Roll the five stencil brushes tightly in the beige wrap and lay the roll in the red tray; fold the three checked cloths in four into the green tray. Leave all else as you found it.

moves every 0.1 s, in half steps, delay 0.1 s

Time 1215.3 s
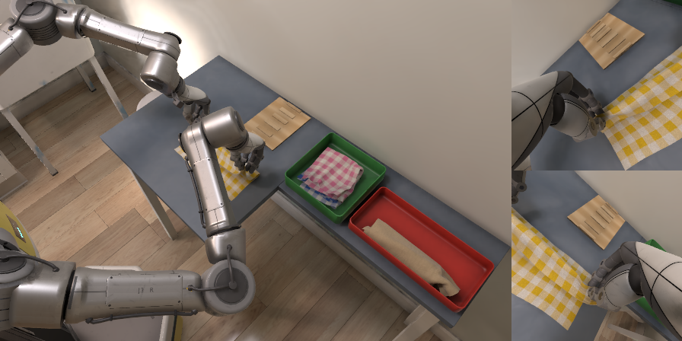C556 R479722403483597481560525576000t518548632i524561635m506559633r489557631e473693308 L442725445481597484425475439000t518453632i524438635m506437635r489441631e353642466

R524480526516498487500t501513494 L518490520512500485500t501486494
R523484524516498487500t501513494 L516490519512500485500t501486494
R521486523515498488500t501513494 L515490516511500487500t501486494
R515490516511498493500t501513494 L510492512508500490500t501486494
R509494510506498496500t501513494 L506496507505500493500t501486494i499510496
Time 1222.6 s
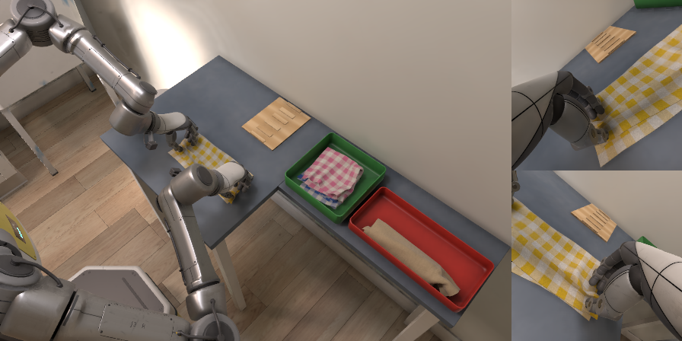C556 R469739394503600505566494575020t515531634i525568635m507568635r489568631e463711286 L432739436505600503422505437025t515472634i525430636m507430635r489429631e352645467

Rt501514497i499494498m500497499 Lt500503500
Rt501516496i499492498m500496499 Lt500502500
Rt500509498i500496499r500498500
Rt499500500i501500500r500498500 Li500501500
Rt499499501i500499500r500498500 Lt500495499i499503499m500501499r500504500
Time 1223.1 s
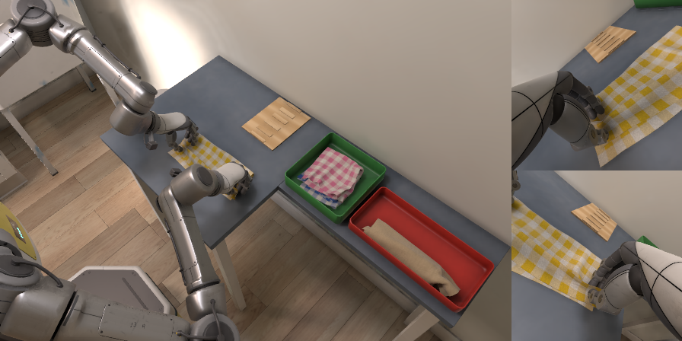C556 R469739394503600505566494575002t518545631i525562634m507564634r489562631e463711286 L432739436505600503422505437025t515472634i525431635m507430635r489430631e352645467

Rt499496501i500501500r500498500 Lt500493499i499504499m500502499r500506500
Rt499495502i500502501m500500501 L498502499497500503500t500494499i500502499r500503500
Rr500498500 L499504502493500506500t500499500i500498500m500499500r500498500
Rt499496502 L499504502t499503501i500496501m500497501r500494500
Lt499504501i500496501
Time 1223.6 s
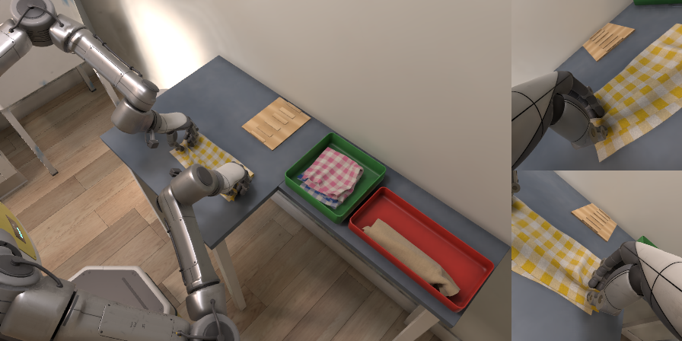C556 R469739394503600505566494575007t517541633i524564635m507564635r489560631e463711286 L432739436502600500422501437020t516467633i524431635m507431634r489431631e352645468

Rt499497501 L498504499t499504501
Rr500499500 Lt499506501i501497500m500497501r500498500
L496506499t499508501i501496500m500495501r500498500
L494506498r500499500
L491506497t498511501i500494500m500493501r500497500
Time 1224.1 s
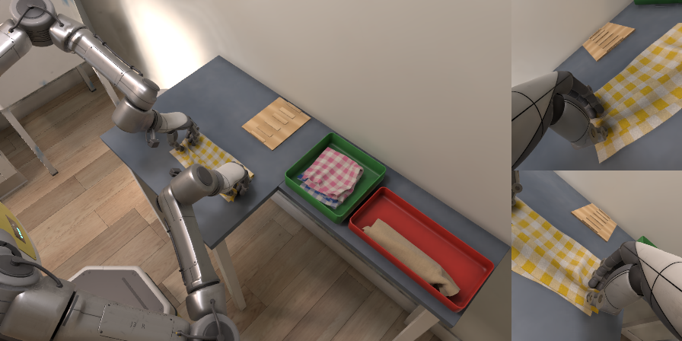C556 R469739394503600505566494575008t517540633i524564635m507564635r489559631e463711286 L431739436502600500422501437025t516468633i525427635m507428635r489427631e352645468

L491506497i500496500r500498500
L493506497t498514501i500494500m499492501r500496500
L493506497t498513501i500498500
L493506497t497515501i500498500m499491501r500496500
Rt499497501 L491506497t498513501r500497500
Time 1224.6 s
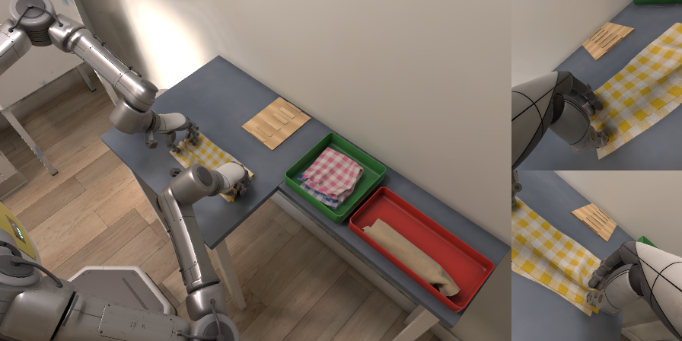C556 R469739394502600505566494575008t517540633i524564635m507564635r489559631e463711286 L430739435502600500422501437041t514478634i525421635m506420635r489422631e351645468

Lt498514501i500498501m500492501r500497500
L492506499i500498500m501494500r500498500
Lm501496500
R498500499 L494506500t499508500
Lt500497500i499503500m500501500r500502500
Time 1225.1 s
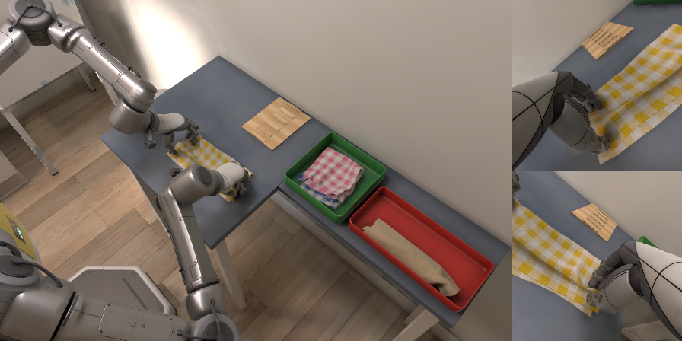C556 R469739394502600505566494575008t517540634i524564635m507564635r489559631e463711286 L430739435502600499422501437051t513484634i525419635m506414635r489419631e351645468

Lt501486498i499507499m500504499r500504500
Lt502478496i499511498m500506499
Lt502478495i499510498m500506499
Lt500488498m500505500r500503500
Lt499497500i500503500m500504500r500504500
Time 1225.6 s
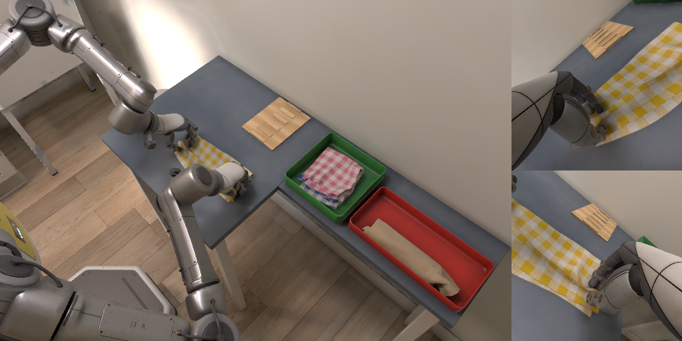C556 R469739394502600505566495575009t517539634i524564635m507564635r489559631e463711286 L430739435502600500422501437019t517461630i524431633m506421634r489423631e351645468

Lt498504502i501500501m500503501r500505500
L496502499499500502500t498506502r500504500
Lt498506502r500504500
L498502499i500499501m500501501r500503500
Lt499504501
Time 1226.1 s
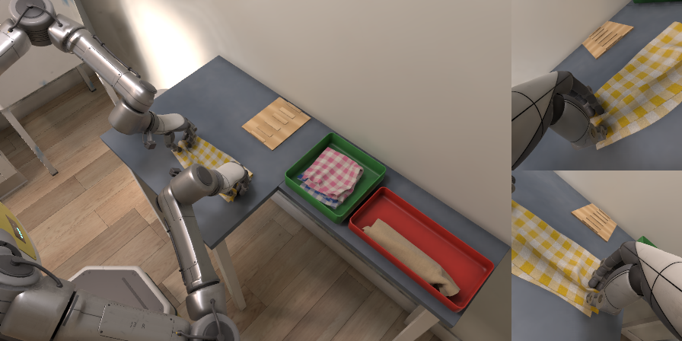C556 R469739394502600505566494575009t517539634i524564635m507564635r489559631e463711286 L430739435501600500422501437022t516466633i525431635m506424635r489431631e351645468

Lt499504501i500499501
L496504499t499507501i500495501m500498501r500496500
L494504498m500500501r500495500
L493504497t498510501i500490500m500497500r500490500
L493504497t499505501i501494500m500500501r500495500
L493504497t499508501i501491500m500497500r500494500
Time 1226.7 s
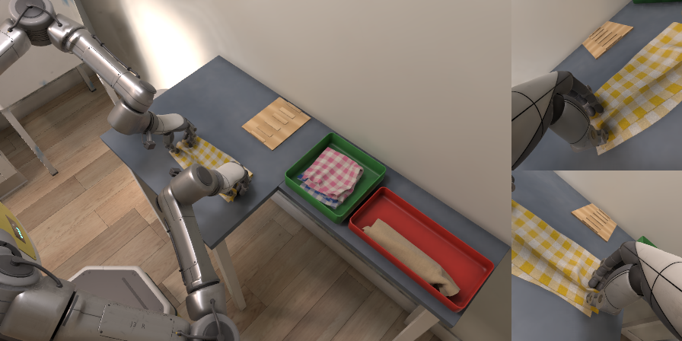C556 R469739394502600505566494575009t517539634i524564635m507564635r489559631e463711286 L429739434501600500422501437034t515473634i525423635m506422635r489422631e351645468

L493504497i500495501r500498500
L493504497t498510500i500495500m500495500r500495500
L493504497t499508500i499500500m500497500r500499500
L493504497t498511501i500497500m500494501r500496500
Lt498514500i500493500m500491501r500494500
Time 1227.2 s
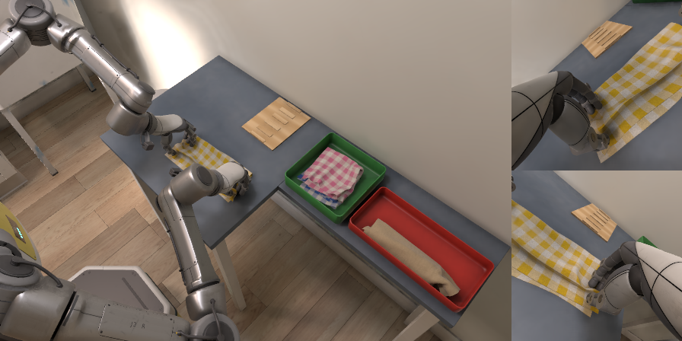C556 R469739394502600505566495575009t517539634i524564635m507564635r489559631e463711286 L428739433501600500422501437047t513481634i525418635m506417635r489417631e351645468

L494504500t497517500i500488500m500487501r500491500
Lt498516499i500491500m500488500
Lt498512499i500497500m500490500
hold
Lt500494500i500503500m500502500r500503500
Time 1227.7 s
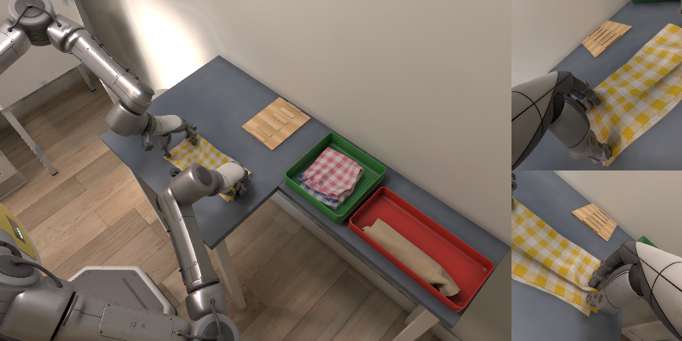C556 R469739394502600505566495575009t517539634i524564635m507564635r489559631e463711286 L428739433501600500422501437073t511496633i525408635m506406635r489409631e351645468

Rt499495500i500502500m500503500r500508500 Lt501481500i500507500m500506500r500504500
Rt499493500i500504500m500504500 Lt502473499i499511500m500509500
Rt499492500r500508500 Lt501476497i499511499r500502500
Rt499493501i500502501 Lt501486498i500508499m500507500r500505500
Rt499494501 Lt499496500i500506500m500507500r500508500
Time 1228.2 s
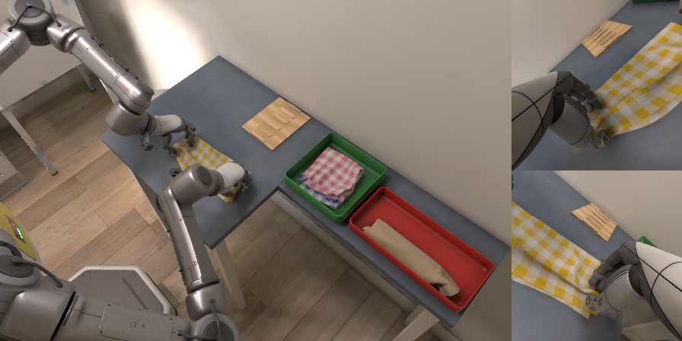C556 R469739394502600505566495575018t516534633i525568635m507568635r489568631e463711286 L428739434501600500422501437035t516469632i524420635m507415635r489414631e351645468

Lt498503501i500503500r500509500
Lt499504501m500504500r500508500
Rt499496501 Lt499503501i500502500m500503500r500506500
Lt499503501i500501500
Rt499497501 Lt499504501
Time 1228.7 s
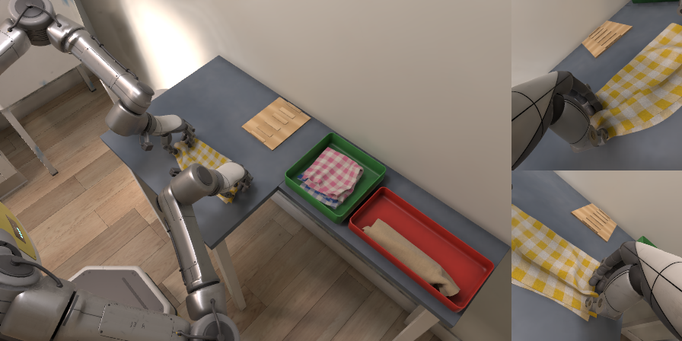C556 R469739394502600505566495575020t516532634i525568636m507568635r489568631e463711286 L428739434501600500422501437032t515471633i524423635m506423635r489426631e351645468

Lt499503501r500502500
R498498499 L498498499500500500500
Rt500498501
hold
Rt500499501
R498498499t500500501 L498498499
hold
Lm500501500
Li500501500
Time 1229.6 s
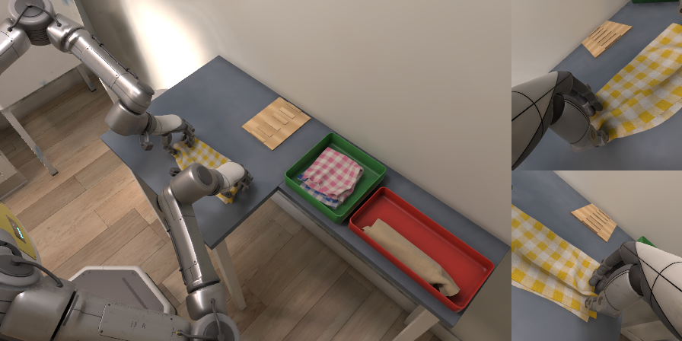C556 R469738394502600505566495575019t515532635i525568636m507568635r489568631e463711286 L428739433501600500422501437034t515474634i524423635m506424635r489428631e351645468

Rt500500499
Rt500496499i500503500m500504500r500504500 Lt499505500i501497501m500496501r500495500
Ri500504500 Lt498512500i501489501m500489501r500488501
Rt499495499 Lt497516500i500485500m500485500r500485500
Lt498514500i500488500m500488500r500487500
Lt498510500m500492500r500490499
Lt499504500m500497500
